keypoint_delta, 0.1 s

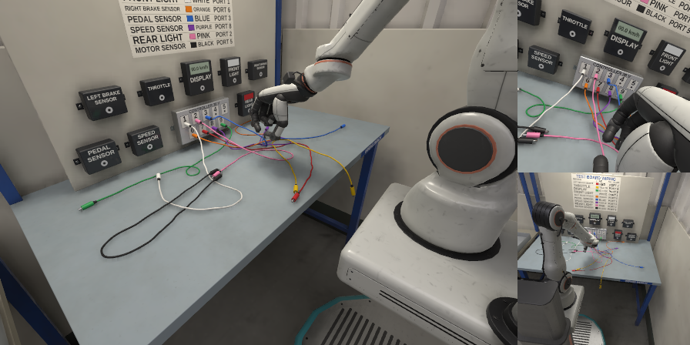R 4 308 734, -31 95 -3, -57 -16 80, 11, tips 25 44 155, 25 90 157, 9 62 106, -14 57 94, -30 55 85. Base. Camera 422, -1 52 86, 100 2 0

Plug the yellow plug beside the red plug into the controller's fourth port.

R530513467508499487498499478t500500500i500500500m500500500r500500499l500500500 B500500500
